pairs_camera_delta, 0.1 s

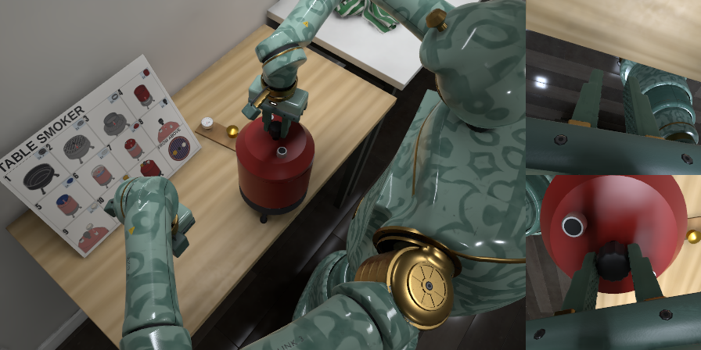R 29 -103 880, -1 52 85, -90 -38 21, 30. L -172 151 770, 0 53 85, 58 -69 43, 22. Base. Camera 1812, 1 -51 -86

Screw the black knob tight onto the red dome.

R: position x=+0 y=+0 z=+0 rotation rx=+0.0 ry=+0.3 rz=+0.4 grip=-10
